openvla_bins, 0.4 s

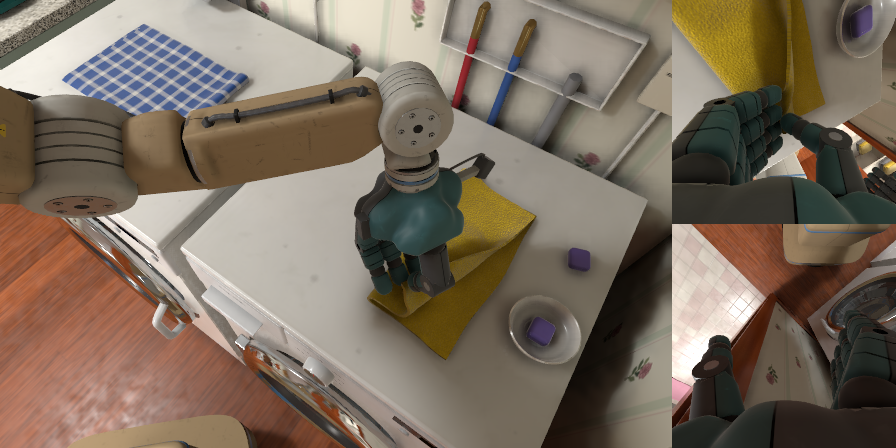R -3 531 363, 0 52 86, -16 -84 51, 156, tips 0 -96 181, 43 93 184, 14 93 184, -14 93 184, -43 93 184. L 111 72 626, 14 70 70, 45 58 -68, 0, tips 0 8 176, 43 -14 183, 14 -14 183, -14 -14 183, -43 -13 183. Camera 1492, 0 -52 -86

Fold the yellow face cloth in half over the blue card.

128 128 128 128 128 128 255 128 128 128 128 128 128 128 128 128 128 128 128 128 128 128 128 140 142 128 128 128 0 128 128 128 128 128 128 128 128 128 128 128 128 128 128 128
